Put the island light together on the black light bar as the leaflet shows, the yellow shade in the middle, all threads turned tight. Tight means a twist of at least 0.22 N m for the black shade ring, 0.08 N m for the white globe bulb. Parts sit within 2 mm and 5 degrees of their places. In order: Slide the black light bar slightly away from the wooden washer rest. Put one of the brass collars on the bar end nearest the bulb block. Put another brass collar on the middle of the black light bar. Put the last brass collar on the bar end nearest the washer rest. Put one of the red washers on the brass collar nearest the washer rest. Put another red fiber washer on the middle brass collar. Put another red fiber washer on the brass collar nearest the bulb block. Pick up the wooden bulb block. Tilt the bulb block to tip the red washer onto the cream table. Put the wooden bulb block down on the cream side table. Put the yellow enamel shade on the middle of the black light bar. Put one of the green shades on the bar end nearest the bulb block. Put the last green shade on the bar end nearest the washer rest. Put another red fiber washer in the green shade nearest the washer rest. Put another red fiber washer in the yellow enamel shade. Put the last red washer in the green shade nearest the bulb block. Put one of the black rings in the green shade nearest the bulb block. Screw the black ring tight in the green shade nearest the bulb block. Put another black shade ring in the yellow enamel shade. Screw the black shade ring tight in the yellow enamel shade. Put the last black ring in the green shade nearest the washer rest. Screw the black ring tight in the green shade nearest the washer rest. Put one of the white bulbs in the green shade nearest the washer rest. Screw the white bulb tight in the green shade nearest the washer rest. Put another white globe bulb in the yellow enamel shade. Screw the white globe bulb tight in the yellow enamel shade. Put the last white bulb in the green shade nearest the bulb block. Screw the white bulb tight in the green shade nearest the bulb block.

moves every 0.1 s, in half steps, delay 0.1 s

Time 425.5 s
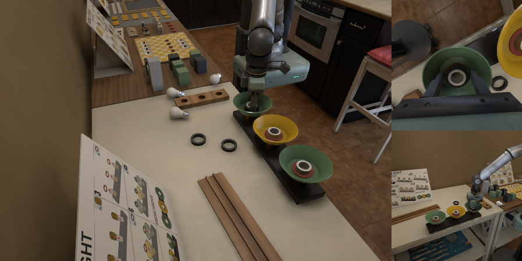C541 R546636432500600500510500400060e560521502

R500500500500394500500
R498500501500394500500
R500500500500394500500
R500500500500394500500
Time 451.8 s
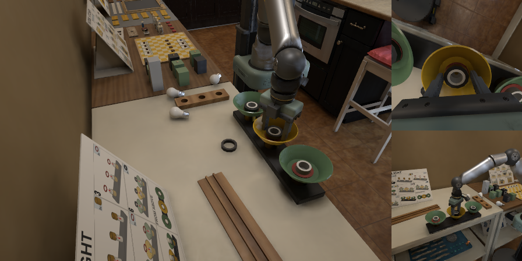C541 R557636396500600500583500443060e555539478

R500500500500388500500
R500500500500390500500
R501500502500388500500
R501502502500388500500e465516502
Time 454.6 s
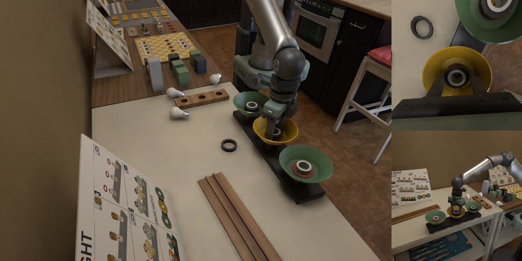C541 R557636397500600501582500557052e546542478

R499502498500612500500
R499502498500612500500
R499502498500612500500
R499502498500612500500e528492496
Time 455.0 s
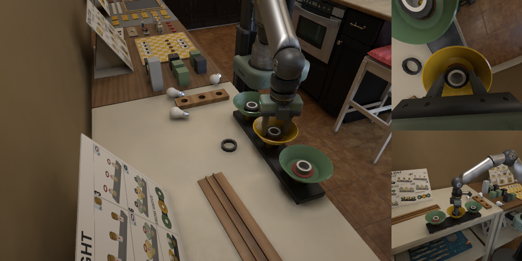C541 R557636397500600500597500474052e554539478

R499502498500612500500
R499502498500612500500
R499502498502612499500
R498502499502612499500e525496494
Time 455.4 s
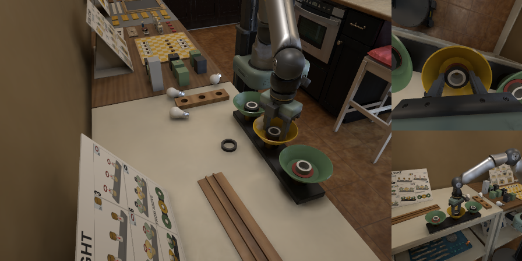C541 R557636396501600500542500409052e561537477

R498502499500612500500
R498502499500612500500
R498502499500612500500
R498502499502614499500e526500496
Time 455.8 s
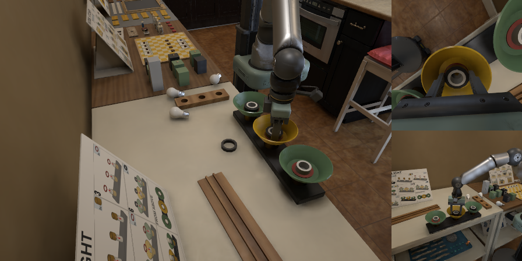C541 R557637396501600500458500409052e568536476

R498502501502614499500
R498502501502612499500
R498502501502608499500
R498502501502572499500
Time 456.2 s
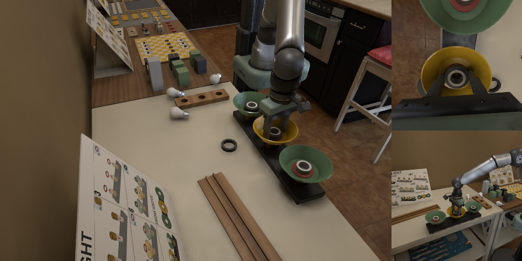C541 R557637396500600499403500474052e574536475

R498500501502528499500
hold
hold
R498500501502498499510
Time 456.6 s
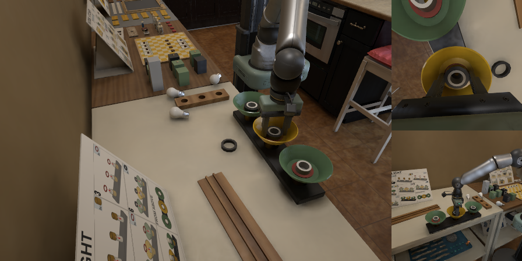C541 R557637396500600499400500497052e576536475

R498500501502498499507
R500502500502496499500
R502502499500462500500e482500503
R502500499500416500500
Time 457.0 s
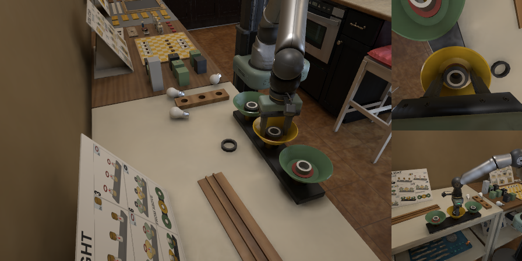C541 R557637396500600500400500491059e574536475

R498498501500394500500
R500500500500390500500
R500500500500390500500
R500500500500388500500e464502505
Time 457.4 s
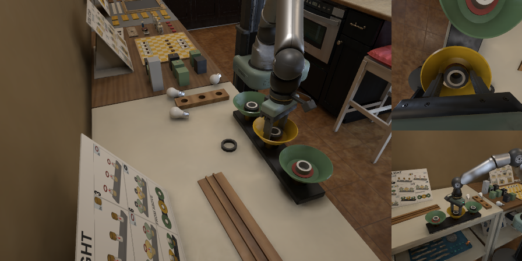C541 R557637396500600500437500422059e568536476

R500500500500390500500
R500500500500390500500
R502502499502390499500
R500502500502390499500
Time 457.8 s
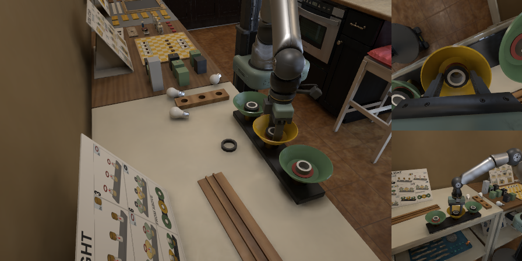C541 R557637396500600500518500402059e561537477

R500500500499390498500e464508505
R500498500499390498500
R498500501500390500500
R502502499500390500500
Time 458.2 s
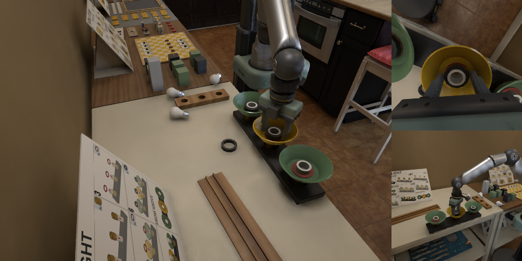C541 R557637396501600500586500449059e554539478

R501500502500390500500e465512502
R500500500500390500500
R500500500500390500500
R500500500500390500500
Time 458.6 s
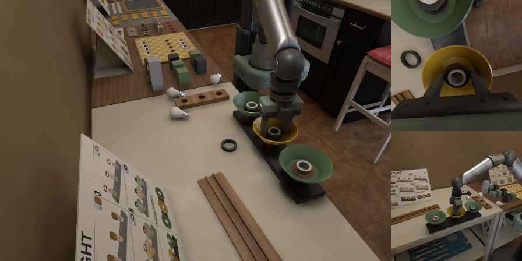C541 R557637396500600501595500532059e547542478

R501502502500390500500e466518504
R500502500500390500500
R500500500500390500500
R500498500500394500500
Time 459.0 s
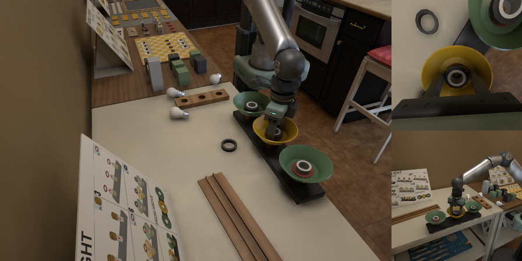C541 R557637396500600500538500592059e540546479

R500500500500428500500e475516501
R500500500500474500500
R500500500500496500500
hold
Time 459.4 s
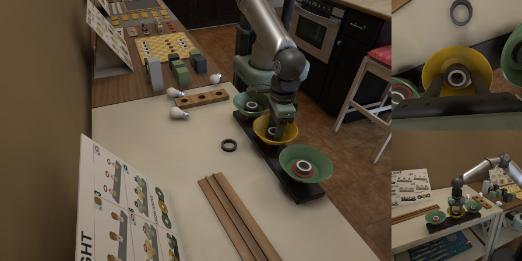C541 R557637396499600500496500600059e536548479

R500502500500500500489
hold
R500500500
R500500500500502500493
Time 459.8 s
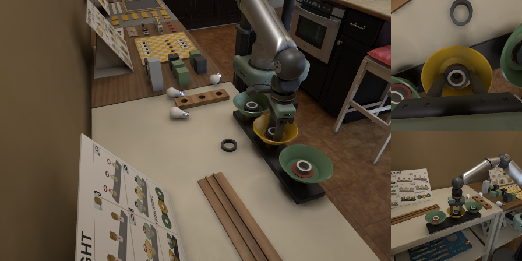C541 R557637396499600500496500600052e536548479

R500500500500504500500
R500500500500536500500
R500500500500580500500
R500500500500602500500
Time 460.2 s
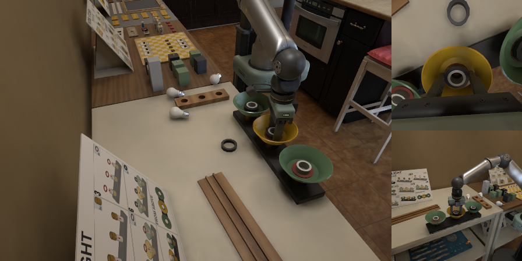C541 R557637396500600501517500599052e539546479

R499500498500606500500e529484498
R499500498500606500500
R499500498500606500500
R499500498500606500500
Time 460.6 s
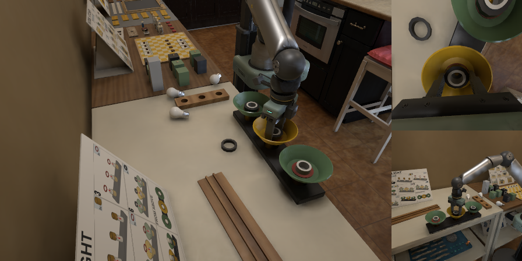C541 R557637396500600501584500555052e546542478

R499500498500606500500e529488498
R499500498501606502500
R499500498501608502500
R499500498500608500500e526492496
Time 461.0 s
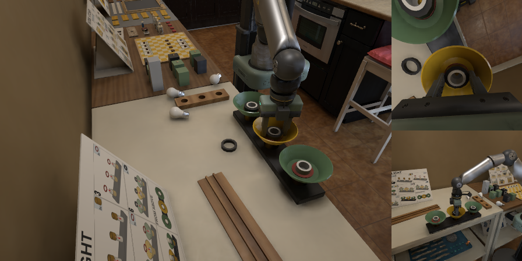C541 R557637396500600501597500476052e553539478

R499500498500606500500
R499500498500606500500
R499500498500606500500
R499500498500606500500
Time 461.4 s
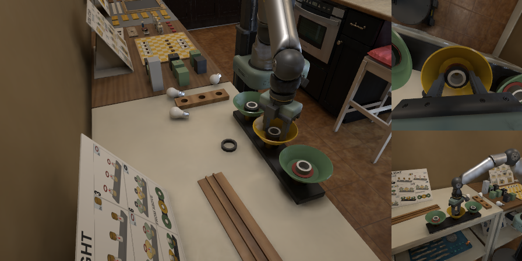C541 R557637396501600500547500412052e560537477

R499500498502606499500e524498495
R499500498502608499500
R498500499500604500500
R498500499501580502500
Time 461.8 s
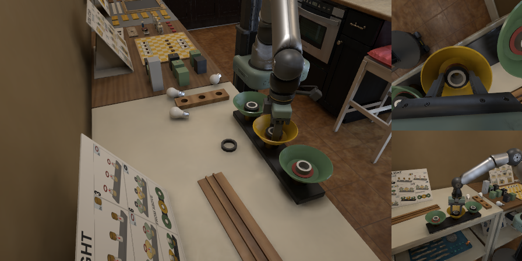C541 R557637396501600500467500406052e566536476

R498500499502548501500
R499500498502532499500
R498500499502530499500
R498500499502530499500
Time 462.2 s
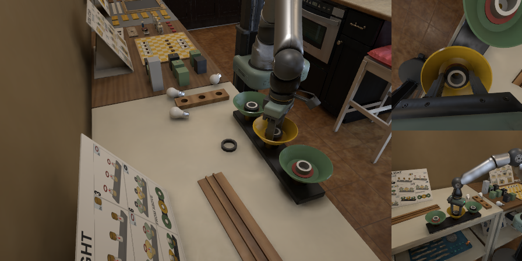C541 R557637396501600499434500425052e569536476

R499500498502530499500
R499500498502524499500
R498500499502518499500
R500500500500496500500
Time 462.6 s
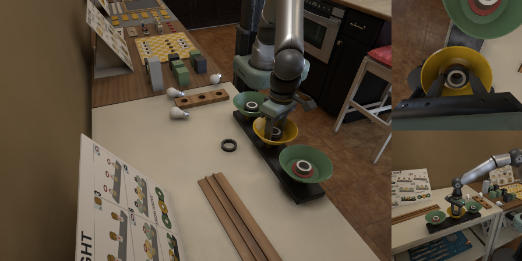C541 R557637396500600499422500438052e571536475

hold
hold
hold
hold
R500500500500498500510
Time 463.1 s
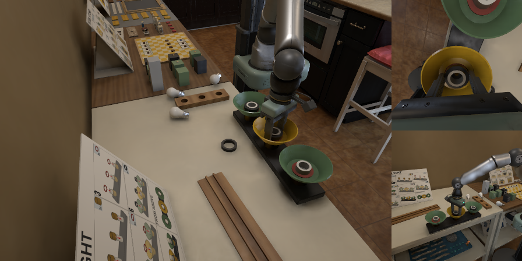C541 R557637396500600499423500437052e571536476

R500500500500498500508
hold
hold
R500494500
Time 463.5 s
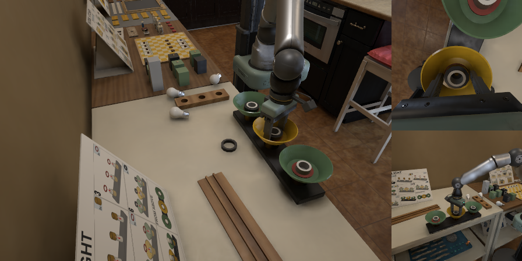C541 R557637396500600499423500436060e570536476

R500472500
R494446500500492500500
R480430502500464500500
R460430506500436500500
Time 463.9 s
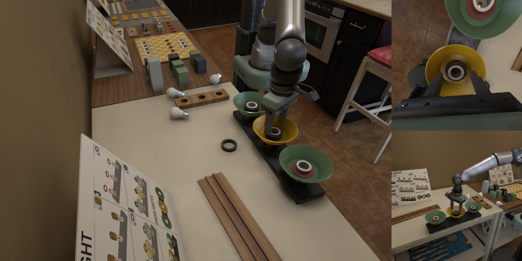C541 R555627396500600499432500427060e570533479

R434456510500422500500
R416488511500416500504
R403518511500416500500
R401540511501416502500e432524496
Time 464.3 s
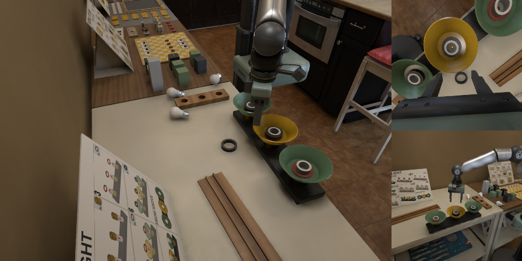C541 R537622399501600499488499401064e559534482

R419562510501420502500
R442572509500430500500
R470566505500448500500
R488550502500468500500
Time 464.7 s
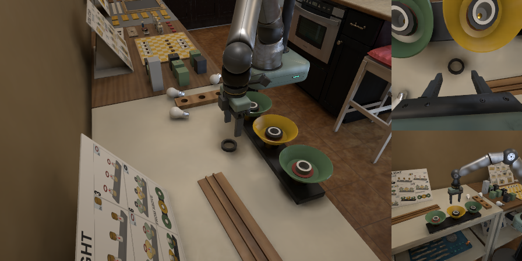C541 R524637401501600500539500408064e548540479

R498526501501484502500
hold
R500500500
hold
R500504500
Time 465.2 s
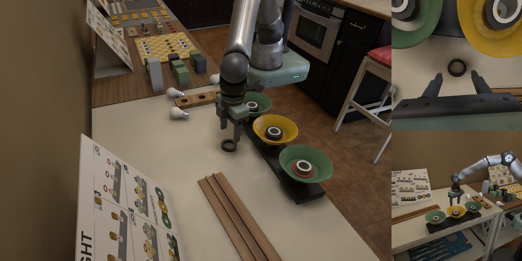C541 R523640401500600500546500411064e547541478

R499520498499502498500
R499538498
R500546500500502500500
R502544499
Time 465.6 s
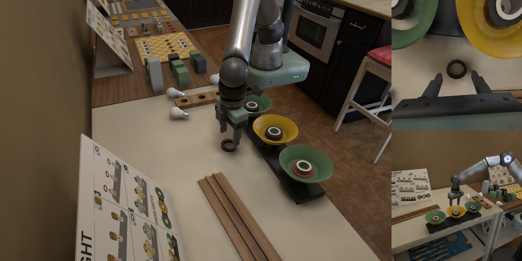C541 R523646401501600500545500411064e546544476

R500534500500502500500
R500522500
R500510500
hold
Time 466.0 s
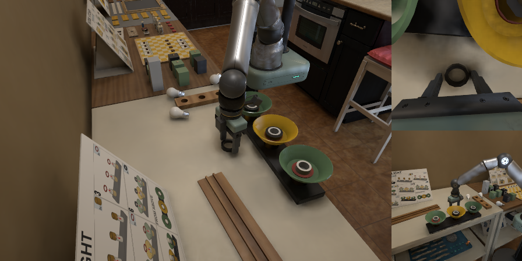C541 R523653401501600500544500410064e545546474

R500500500500500500484
hold
hold
hold
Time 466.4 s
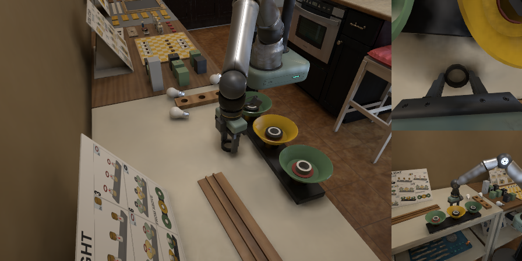C541 R523653401501600500544500410052e545546474

R500500500500500500493
R500500500500500500504
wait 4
R501474498500492500500
R501446491500480500500
R504428472500454500500
R506426452500432500500e489510497
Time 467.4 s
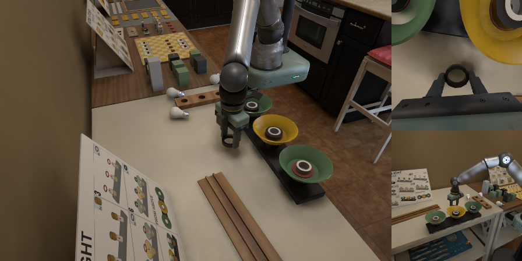C541 R524643398500600500560500420052e545544476

R510440430500422500500e486536475
R513458412500418500500
R520474402500416500500
R526480406500416500500
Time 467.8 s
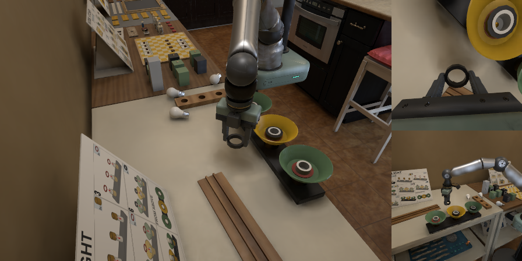C541 R527632379501600500596499471052e544557466

R537484417498416501500
R550486432498416501500
R566484448499414502500
R579484463501414502500
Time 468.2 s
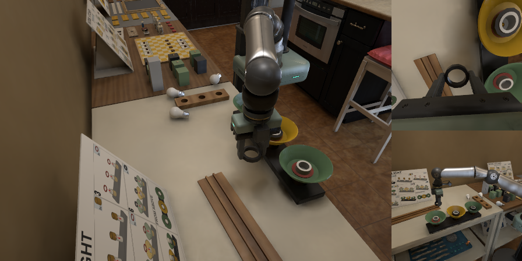C541 R537628364500600500593500536052e554575453

R594482478500416500500
R605486487500418500500
R605492495500418500500
R595508496500422500500
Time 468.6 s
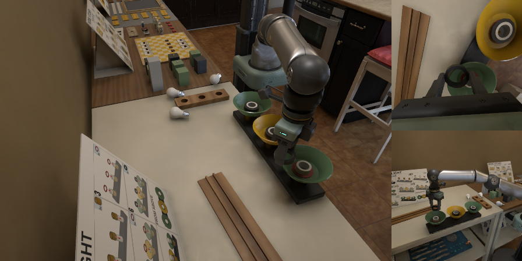C541 R560624361500600501553500585052e564574450

R560528496500440500500
R527536500500462500500
R506526500499482498500
hold
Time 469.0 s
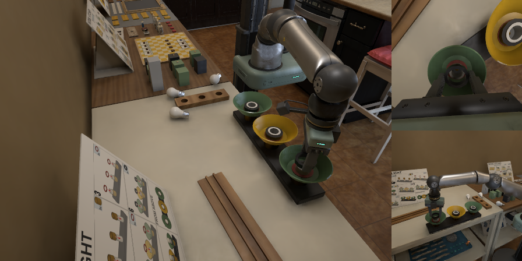C541 R568630360500600500523500597052e566573451

hold
R500500500500500500500
hold
R500504500
R502510501
R502512501
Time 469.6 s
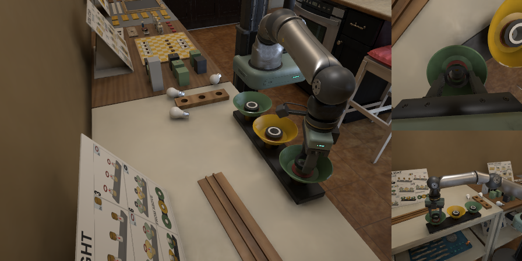C541 R568632361500600500522500597052e565573451

R500510500
R498510501
R500510500
R500508500
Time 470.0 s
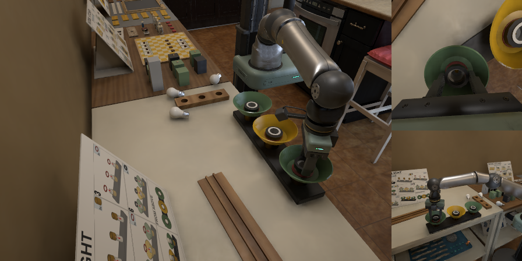C541 R568634361500600500523500597052e565573451

R500508500
R500506500
hold
hold
R500504500500548500500
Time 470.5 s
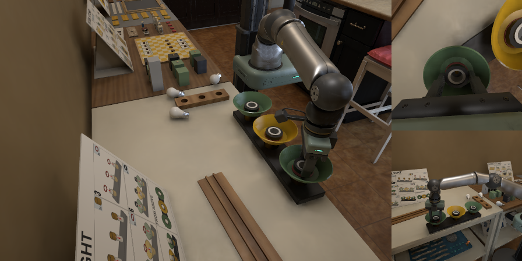C541 R568635361500600500523500597052e565573451

R499504498500596500500e504502499
R499504498501610502500
R499504498501610502500
R499504498501612502500
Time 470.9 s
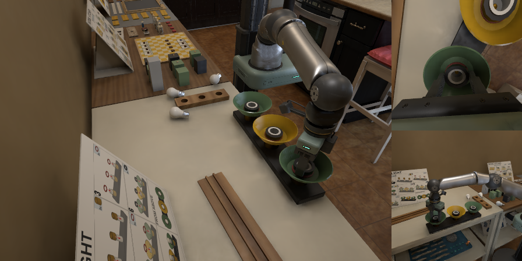C541 R568635361500600501579500562052e566573451

R499504498501612502500
R499504498501612502500
R499502498501612502500
R499504498501614502500
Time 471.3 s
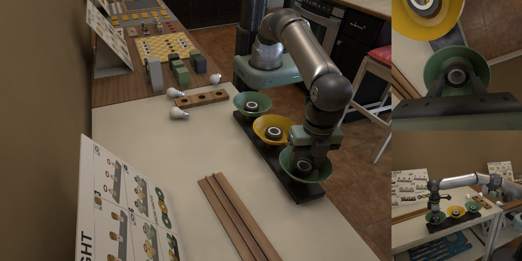C541 R568635361500600501598500481052e569573450

R499504498501612502500e504502499
R498502499501612502500
R498502499501612502500
R498502501501612502500
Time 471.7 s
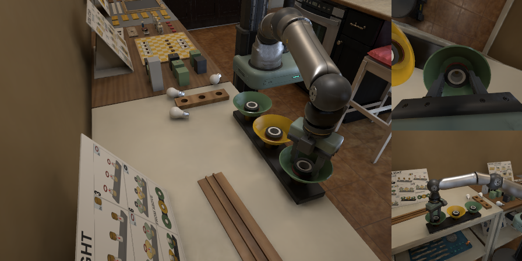C541 R568635361501600501549500413052e570572451

R498502501501614502500
R498502501502614501500
R498502501502612501500
R500502500502610501500
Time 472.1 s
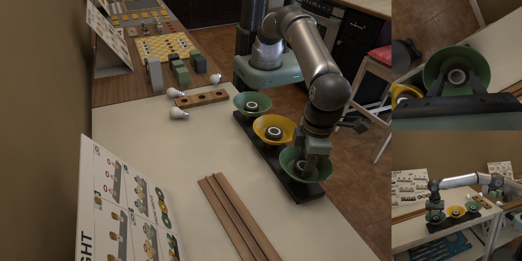C541 R568635361501600500465500406052e572570451

R498502501502610501500
R500502500502612501500
R500502500502604499500
R500502500500562500500
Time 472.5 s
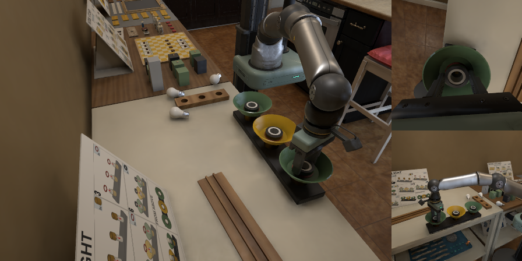C541 R568635361500600500407500464052e575570451

R498502501500520500500
hold
hold
R500502500500500500510
